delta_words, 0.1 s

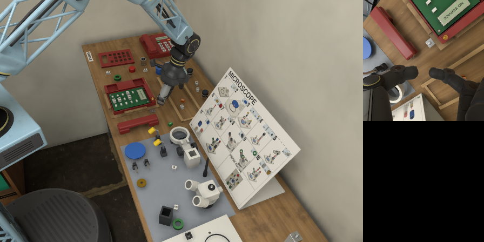R -29 841 920, -26 96 -9, 32 17 93, 19, tips 0 -22 158, 30 125 157, 0 20 160, -30 124 158. Base. Camera 933, 4 72 69, 100 -5 0

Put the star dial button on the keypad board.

R right 23 down 10 away 15 tipaway 4 ccw 18 tipright 5 open 1t500500500i500500500m500500500r500501499 B500500500
